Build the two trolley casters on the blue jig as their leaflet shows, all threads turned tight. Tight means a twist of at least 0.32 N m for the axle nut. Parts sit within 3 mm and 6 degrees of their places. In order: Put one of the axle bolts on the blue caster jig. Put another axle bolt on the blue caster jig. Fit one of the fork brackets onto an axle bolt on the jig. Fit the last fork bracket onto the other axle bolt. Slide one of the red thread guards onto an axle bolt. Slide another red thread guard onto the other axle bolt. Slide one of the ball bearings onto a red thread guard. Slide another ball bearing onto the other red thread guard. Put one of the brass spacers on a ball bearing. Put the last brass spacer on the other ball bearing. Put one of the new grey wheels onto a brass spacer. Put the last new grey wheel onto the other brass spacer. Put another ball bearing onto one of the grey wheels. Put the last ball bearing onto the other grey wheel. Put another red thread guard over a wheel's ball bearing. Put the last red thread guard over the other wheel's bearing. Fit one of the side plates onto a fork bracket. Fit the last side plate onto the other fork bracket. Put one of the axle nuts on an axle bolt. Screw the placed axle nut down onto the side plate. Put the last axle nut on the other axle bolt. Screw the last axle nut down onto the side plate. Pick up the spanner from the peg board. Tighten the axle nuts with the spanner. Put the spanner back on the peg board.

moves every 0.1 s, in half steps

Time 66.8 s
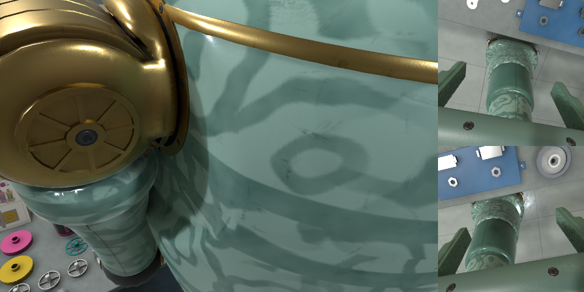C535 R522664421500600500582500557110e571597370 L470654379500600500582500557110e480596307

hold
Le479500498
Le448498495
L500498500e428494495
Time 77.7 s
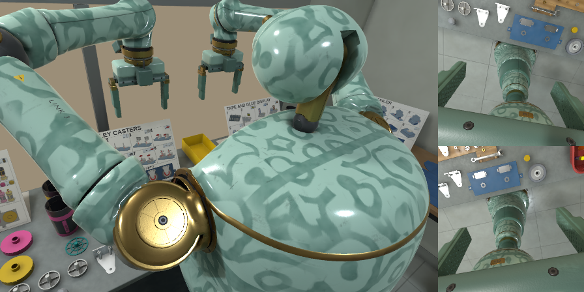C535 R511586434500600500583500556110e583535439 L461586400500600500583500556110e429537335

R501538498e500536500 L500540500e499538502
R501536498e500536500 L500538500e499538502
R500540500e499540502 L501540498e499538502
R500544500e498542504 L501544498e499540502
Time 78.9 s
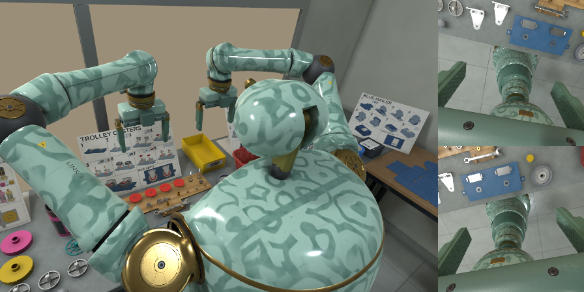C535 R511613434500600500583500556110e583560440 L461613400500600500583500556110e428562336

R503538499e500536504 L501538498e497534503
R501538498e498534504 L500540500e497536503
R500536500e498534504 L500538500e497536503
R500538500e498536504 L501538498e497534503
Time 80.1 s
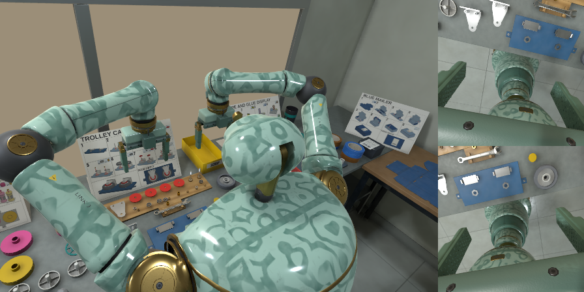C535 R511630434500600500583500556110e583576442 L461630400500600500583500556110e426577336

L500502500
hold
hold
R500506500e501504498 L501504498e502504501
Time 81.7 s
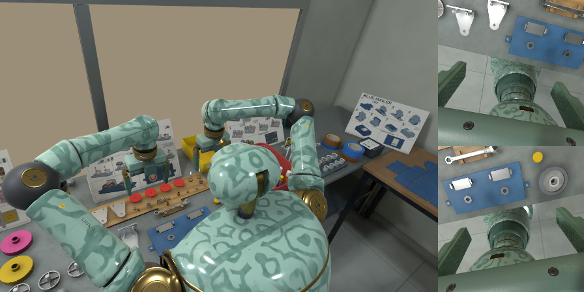C535 R511655434500600500583500556110e581598446 L461656401500600499583501556110e423599339

R501542498e498540510 L501540498e491540505
R501542498e498540510 L501542498e491540507
R501542498e498538510 L501542498e491538507
R501538498e498536510 L503538499e493536506
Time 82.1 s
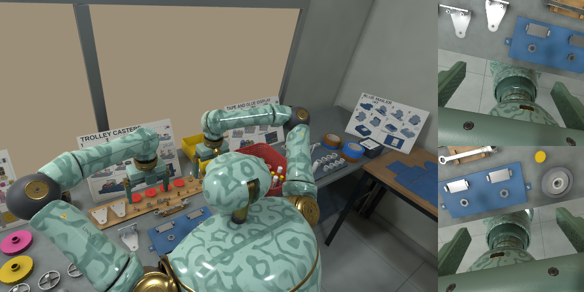C535 R511665434500600499583500556110e581607449 L461665401500600499583501556110e420608341

R501536498e498536510 L503536499e493536506
R501538498e498536510 L501538498e491536505
R503534499e499534508 L501536498e492534503
R503524499502500501500e500530504 L501526498e495530502
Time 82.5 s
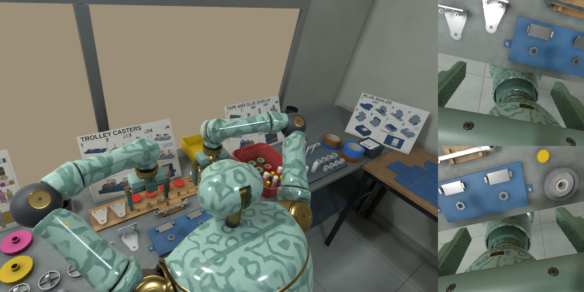C535 R511673434500600499583500556110e581614451 L461673400500600499583500556110e419615342

R502512496e502518501 L502512496e498518499
R502502496 L502502496502500501500
hold
L501500498500500500500
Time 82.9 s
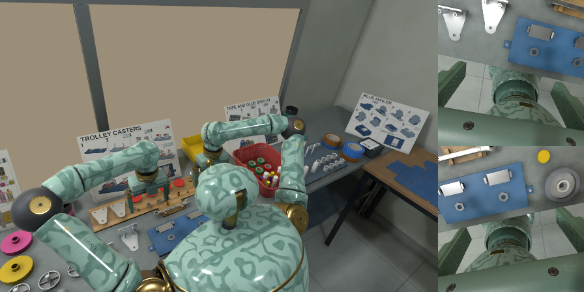C535 R511674434500600500583500556110e581616450 L461674400500600500583500556110e419617341

hold
hold
R496510514500500500460 L485510500500500500460
R489520530500500500460 L464522502500500500460
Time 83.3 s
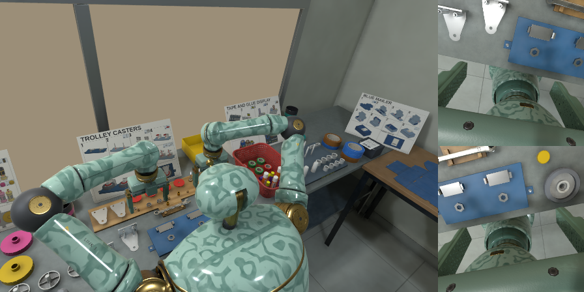C535 R511675435500600500583500556105e581617451 L460675400500600500583500556093e418618341

R481532550500500500460 L439538505500500500460
R474542565500500500460 L421548506500500500460
R473546573500500500460 L416552503500500500460
R472548577502500501486 L419550502500500500460
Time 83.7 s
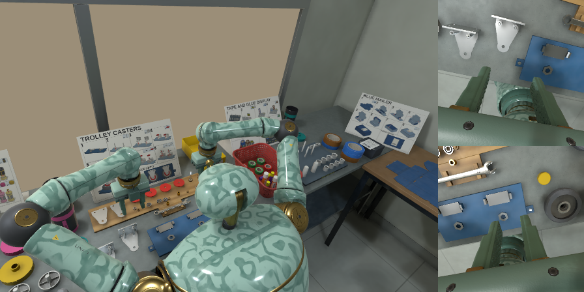C535 R506683448500600499583500556025e577625456 L444685401500600500583500556038e410628337

R471550579 L436540503500500500481
R471550579 L455526503
R473550580 L478512501
R473550580
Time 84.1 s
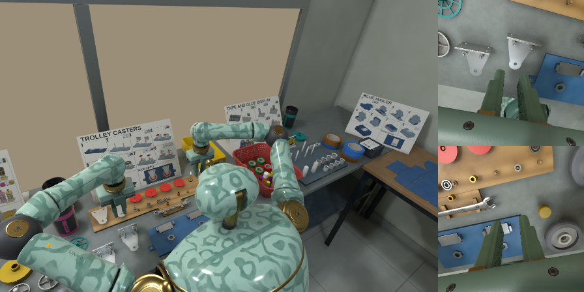C535 R499694465500600500583500556022e571634461 L434691402501600500583500556019e407634335

R471550579
R471548579
R472546575 L501500498
R475542570
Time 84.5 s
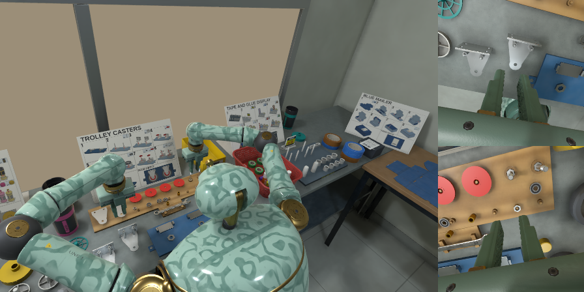C535 R493705482501600500583500556022e563644464 L434691402500600500583500556019e407634335

R479532554
R485522535
R493510517
hold
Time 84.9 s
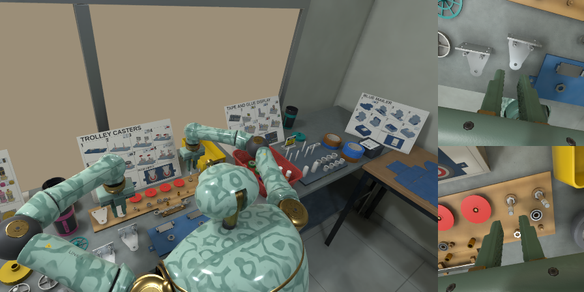C535 R490711491500600500583500556022e557650464 L434691402500600500583500556019e407634335

R500498500500502500500
hold
hold
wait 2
R500496500 L503498499
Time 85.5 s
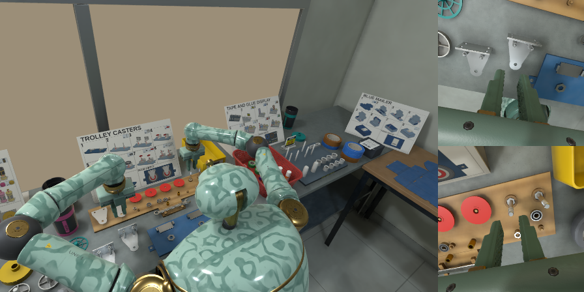C535 R490711491500600500583500555022e557650464 L434691402500600500583500556019e407634335

R502496501
hold
L502498501
R501498498
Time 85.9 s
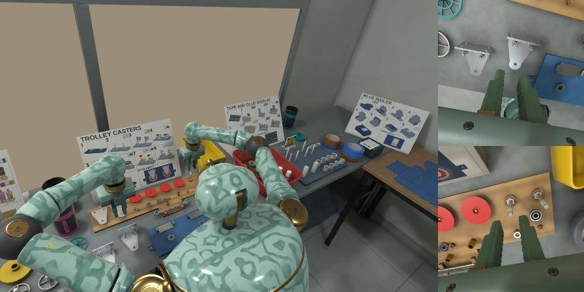C535 R490711491500600500583500555022e557650464 L434691402500600500583500556019e407634335

hold
R500508500
R498524504
R498536504
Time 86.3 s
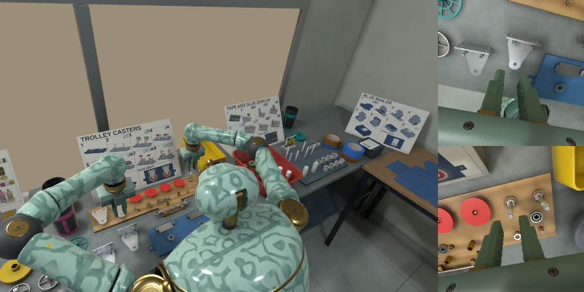C535 R490713491500600500583500555022e556651464 L434691402500600500583500556019e407634335

R498540504
R499538502
R500536500
R501524498
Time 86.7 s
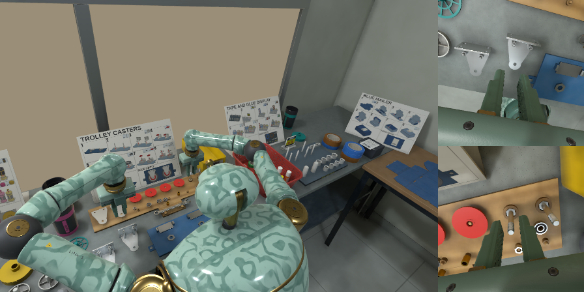C535 R490722492501600500583500555022e555656464 L434691402500600500583500556019e407634335

R501510498
hold
hold
R500500500500500500478
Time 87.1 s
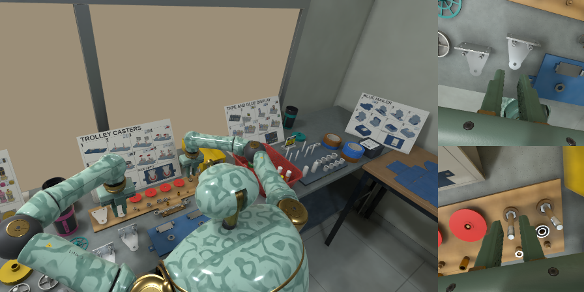C535 R490723492500600500583500555022e555657464 L434691402500600500583500556019e407634335

hold
R501498498
hold
hold
L501498498
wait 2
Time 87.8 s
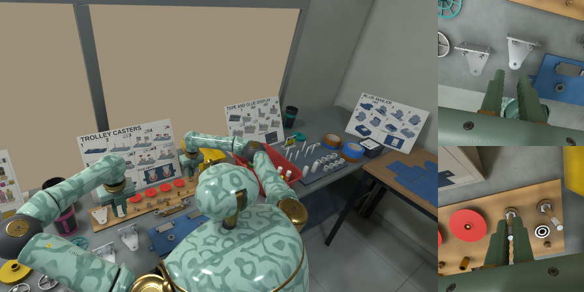C535 R490723492500600500583500555007e555657464 L434691402500600500583500556019e407634335

R500482500
R502464496
R499452478
R495454455
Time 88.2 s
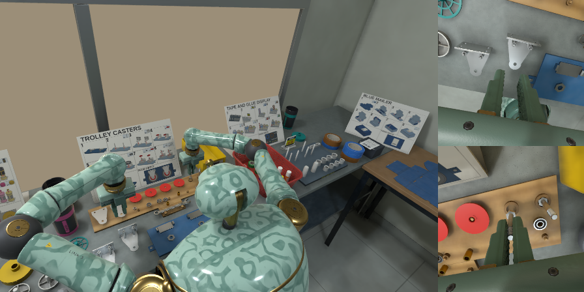C535 R490717490500600500583500555007e556653464 L434691402500600500583500556019e407634335

R492470427e513462495
R490490402e507466494
R489500393
R489502389
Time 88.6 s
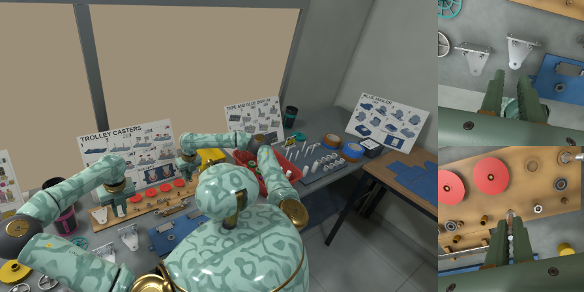C535 R487713471500600501583499555007e558646463 L434691402500600500583500556019e407634335

R489502389
R487500388
R486500390
R487502388499500502500
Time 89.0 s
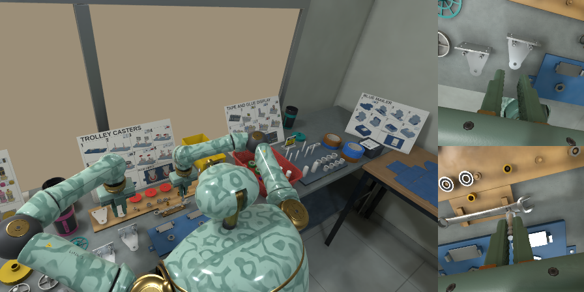C535 R484713447501600500584499555007e553641460 L434691402500600500583500556019e407634335

R487502388
R488500391
R488500391
R487502392
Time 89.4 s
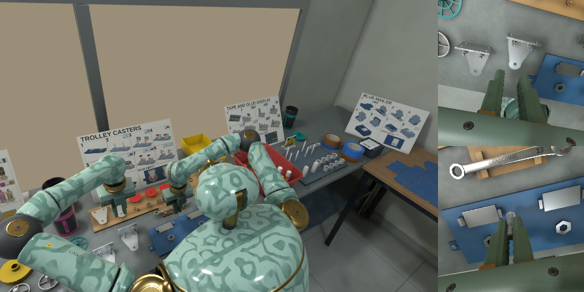C535 R482714424500600501584500555007e543636454 L434691402500600500583500556019e407634335

R489504404
R493506421
R496516448
R498526475
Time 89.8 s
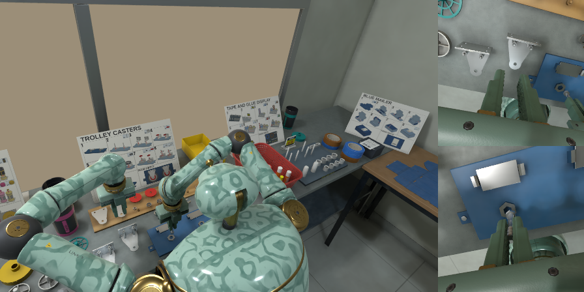C535 R480716407500600501584500555007e534634447 L434691402500600500583500556019e407634335

R499520491
hold
hold
hold
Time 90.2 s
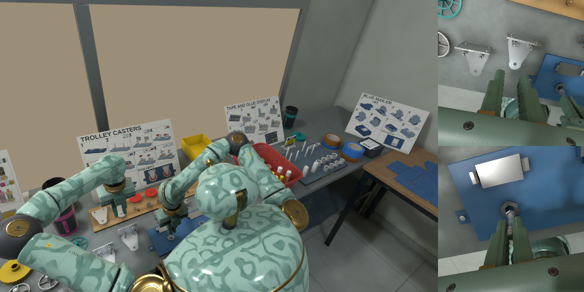C535 R480719406500600500584500555007e532636447 L434691402500600500583500556019e407634335

R500500500
R497504501500502500500
R497506503
R497508503
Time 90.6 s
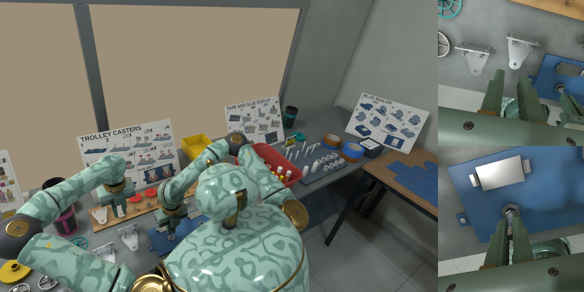C535 R479720406500600500584500554007e532637447 L434691402500600500583500556019e407634335

R499508502
R500510500
R503510499
R502510501
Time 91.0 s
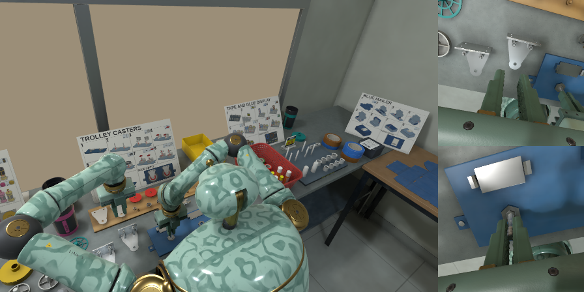C535 R479722406500600500584500554007e531638447 L434691402500600500583500556019e407634335

R500510500
hold
hold
R500500500
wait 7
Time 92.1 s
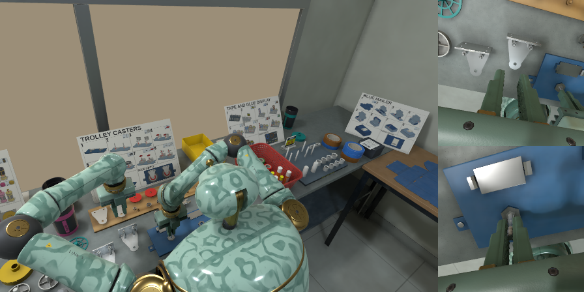C535 R479722407500600500584500554007e531639447 L434691402500600500583500556019e407634335

R500500500500500500511 L501504503500512500500
R500496500 L502512505500526500500
R501482498 L503518508500540500500
R502464501 L503522508500550500500
